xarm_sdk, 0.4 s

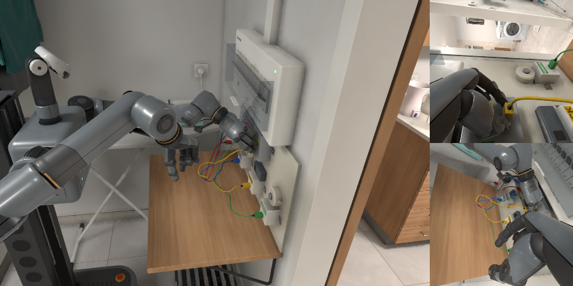R 452 -300 333, 3 -8 -100, 59 81 -5, 18, tips 17 23 123, 26 70 125, 6 44 74, -13 40 66. L 704 -95 272, 75 -2 -67, -14 97 -18, 5, tips 15 -32 123, 25 -61 124, 6 -46 63, -14 -43 56. Base. Camera 420 -981 815, 15 85 -50, 99 -16 3
right.set_servo_cartesian([451.8, -299.9, 333.2, -177.4, 4.0, 144.2])
right.set_gripper_position(155)
right.move_thumb(16.6, 22.7, 123.3)
right.move_index(25.6, 70.0, 125.2)
right.move_middle(5.6, 43.5, 74.4)
right.move_ring(-13.1, 40.5, 66.3)
left.set_servo_cartesian([704.3, -94.9, 272.1, -164.6, 46.3, -160.4])
left.set_gripper_position(43)
left.move_thumb(14.7, -31.9, 123.0)
left.move_index(24.8, -61.0, 124.3)
left.move_middle(5.6, -45.5, 62.6)
left.move_ring(-13.6, -42.8, 56.2)
base.move(0.0, 0.0, 0.0)

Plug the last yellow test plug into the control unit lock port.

right.set_servo_cartesian([451.6, -299.6, 333.3, -177.4, 4.1, 144.1])
right.move_thumb(16.7, 22.7, 123.3)
right.move_index(25.9, 70.0, 125.2)
right.move_middle(5.6, 43.9, 73.7)
right.move_ring(-13.2, 40.3, 66.3)
left.set_servo_cartesian([703.9, -94.9, 272.2, -164.5, 46.2, -160.4])
left.set_gripper_position(73)
left.move_thumb(13.9, -29.1, 122.2)
left.move_index(24.9, -64.4, 124.2)
left.move_middle(5.6, -45.5, 62.5)
left.move_ring(-13.5, -42.7, 56.2)
